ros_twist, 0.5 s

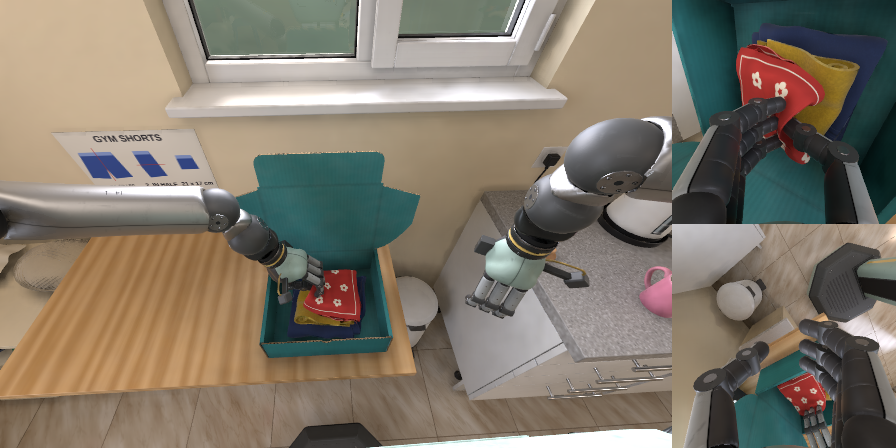R 367 -304 240, 1 0 -100, -87 49 -1, 31, tips 0 -25 145, 23 24 147, 0 24 146, -23 24 147. L 474 30 106, 0 -47 -88, 1 88 -47, 2, tips 0 7 142, 23 -7 145, 0 -12 147, -23 -7 145. Base. Camera 133 -6 715, 66 -4 -75, -6 -100 0

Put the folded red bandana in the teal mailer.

right_twist: {linear: {x: 0.000, y: 0.000, z: 0.000}, angular: {x: 0.00, y: 0.00, z: 0.00}}
right_gripper: {position: 0.032}
right_thumb: {thumb_x: 0.000, thumb_y: 0.000, thumb_z: 0.000}
right_index: {index_x: 0.000, index_y: 0.000, index_z: 0.000}
right_middle: {middle_x: 0.000, middle_y: 0.000, middle_z: 0.000}
right_ring: {ring_x: 0.000, ring_y: 0.000, ring_z: 0.000}
left_twist: {linear: {x: 0.000, y: 0.032, z: -0.044}, angular: {x: 0.00, y: 0.00, z: 0.00}}
left_gripper: {position: 0.000}
left_thumb: {thumb_x: 0.000, thumb_y: 0.000, thumb_z: 0.000}
left_index: {index_x: 0.000, index_y: 0.000, index_z: 0.000}
left_middle: {middle_x: 0.000, middle_y: 0.000, middle_z: 0.000}
left_ring: {ring_x: 0.000, ring_y: 0.000, ring_z: 0.000}
cmd_vel: {linear: {x: 0.000, y: 0.000}, angular: {z: 0.000}}
